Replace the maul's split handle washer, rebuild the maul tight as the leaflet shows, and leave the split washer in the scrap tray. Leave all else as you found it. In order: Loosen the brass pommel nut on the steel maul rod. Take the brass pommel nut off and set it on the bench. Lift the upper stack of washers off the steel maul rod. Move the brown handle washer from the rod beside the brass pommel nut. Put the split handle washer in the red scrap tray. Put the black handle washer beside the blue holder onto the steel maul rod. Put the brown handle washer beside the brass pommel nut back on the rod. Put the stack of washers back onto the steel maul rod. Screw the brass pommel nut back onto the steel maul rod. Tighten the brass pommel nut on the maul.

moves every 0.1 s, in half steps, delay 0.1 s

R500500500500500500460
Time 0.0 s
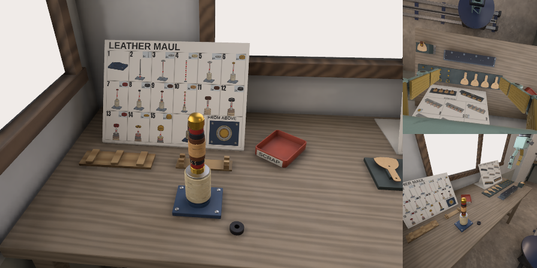C534 R667567375500600500401500510176e661391300

R492498500500502500460
R479494501500504500460
R454486502500506500460
R427478503500508500460
R403472505500508500460
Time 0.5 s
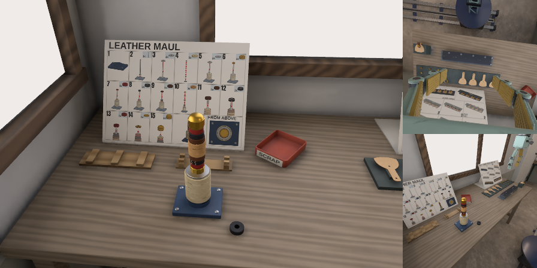C534 R659565375500600500401500514127e656390299

R393468506500506500460
R389468505499506502460
R387466505499508502460
R386466507499508504466
R386466507499506504500
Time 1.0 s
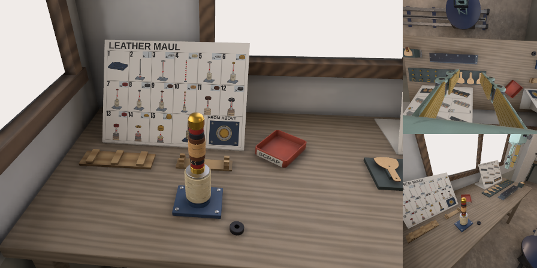C534 R630556376502600500402502521055e641387294

R388470507499506504500
R386474507501506504500
R384480506501508504500
R382486506499508504500
R381492505499506504500
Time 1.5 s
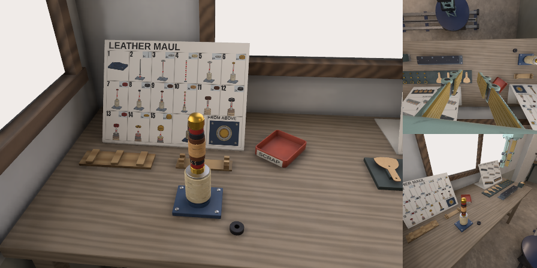C534 R600549377502600500404502528050e627388292

R382498508499506504500
R382502506501506504500
R382502508501508504500
R381502505501508504500
R380502507501506504500
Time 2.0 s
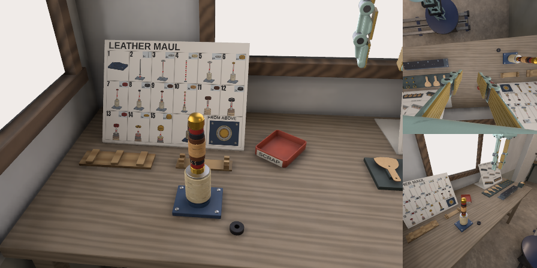C534 R570549379502600500406502534050e611394295

R382502508501506504500
R382502508500506506500
R382502507501508504500
R382502508501508504500
R382502508501506504500
